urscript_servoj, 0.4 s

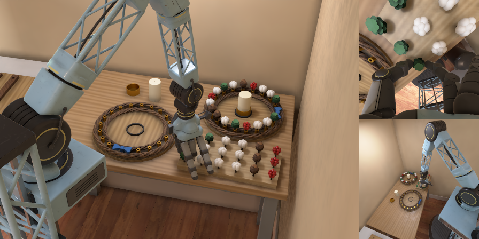R joints 12 45 -1 124 4 11 101, 561 -112 62, 0 0 -100, -45 -89 0, 27, tips 0 -27 176, 30 125 157, 0 23 178, -30 125 157. Torso joints 623. Base. Camera -499 -821 1271, 63 44 -64, 57 -82 1
servoj([0.2084, 0.7898, -0.0150, 2.1612, 0.0646, 0.1958, 1.7586])
rq_move(209)
set_thumb([0.000, -0.027, 0.176])
set_index([0.030, 0.125, 0.157])
set_middle([0.000, 0.023, 0.178])
set_ring([-0.030, 0.125, 0.157])
set_torso([0.623])
set_base([0.000, 0.000, 0.0000])

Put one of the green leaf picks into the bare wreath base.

servoj([0.1825, 0.7095, -0.0256, 2.1934, 0.0764, 0.2437, 1.7651])
rq_move(241)
set_thumb([0.000, -0.008, 0.169])
set_index([0.030, 0.118, 0.162])
set_middle([0.000, -0.006, 0.165])
set_ring([-0.030, 0.118, 0.162])
set_base([0.000, 0.000, -0.0006])
